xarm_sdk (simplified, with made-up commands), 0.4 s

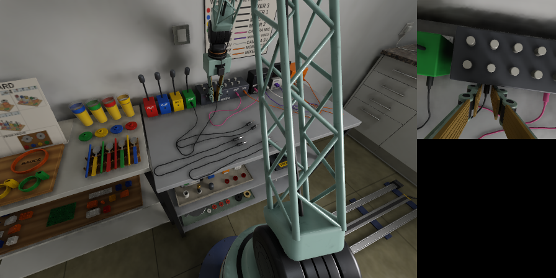R 816 -165 59, 7 -1 -100, -2 -100 1, 24. Base. Head -22 47. Camera 54 181 607, 63 -25 -74, -37 -93 0
arm.set_servo_cartesian([816.4, -165.5, 58.6, 179.6, -4.0, -0.9])
arm.set_gripper_position(115)
base.move(0.0, 0.0, 0.0)
head.move(-21.9, 47.5)

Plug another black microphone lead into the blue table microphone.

arm.set_servo_cartesian([811.7, -165.9, 73.2, 179.5, -3.9, -0.9])
arm.set_gripper_position(122)
base.move(0.0, -0.1, 0.0)
